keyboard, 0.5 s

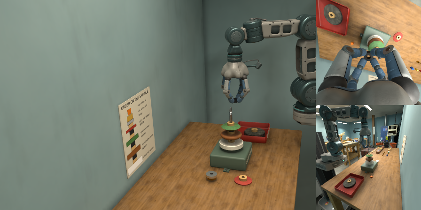R 289 450 1359, 0 100 1, -75 0 -66, 22, tips 0 -20 157, 21 0 157, 0 21 157, -20 0 157. Base. Camera 724, -3 32 95, 100 8 0

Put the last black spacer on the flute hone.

> a22 f5 s31 x15
